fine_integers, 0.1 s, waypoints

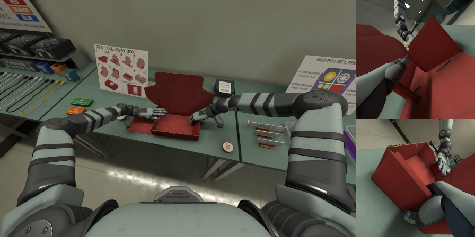R 509 -109 842, 1 4 -100, 15 99 4, 27, tips 14 24 103, 18 63 105, 4 63 104, -11 63 102. L 553 137 828, 6 -47 -88, -9 88 -47, 24, tips 46 -88 62, 22 -120 81, 4 -129 85, -15 -122 82. Base. Head 0 54. Camera 127 0 1431, 59 0 -81, 0 -100 0
50883,-10939,84201,2355,31286,559,2676,1380,2365,10269,1792,6258,10484,352,6344,10398,-1056,6344,10198,55258,13724,82819,-1639,30054,-7574,2411,4551,-8761,6249,2242,-12011,8148,364,-12853,8544,-1477,-12179,8182,0,0,0,15,9416

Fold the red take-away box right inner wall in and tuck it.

50910,-11063,84251,2339,31265,615,965,1643,5242,8953,1743,4491,10022,354,5675,10198,-974,5882,10104,55102,13787,82354,-1690,30169,-7585,2507,4808,-8678,6155,2251,-12023,8134,364,-12855,8539,-1483,-12008,8299,14,28,4,-31,9409
